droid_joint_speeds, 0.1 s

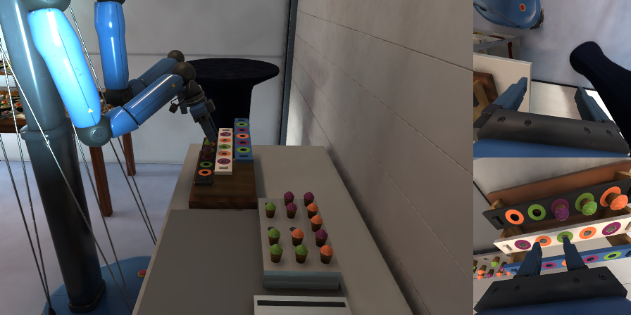R joints -38 3 116 -14 -100 33, 442 4 193, 39 1 -92, -1 100 0, 43. L joints 53 -9 124 7 -109 -51, 282 443 147, 15 0 -99, 0 100 0, 94. Torso joints 831. Base. Camera 540 -1088 638, -1 90 -44, 100 2 1

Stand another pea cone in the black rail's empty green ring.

[0.78, 0.09, 0.05, 0.27, -0.01, -0.70, 0.55, 0.01, 0.01, -0.01, 0.01, 0.00, -0.01, 0.00, 0.000, 0.000, 0.000, 0.00]
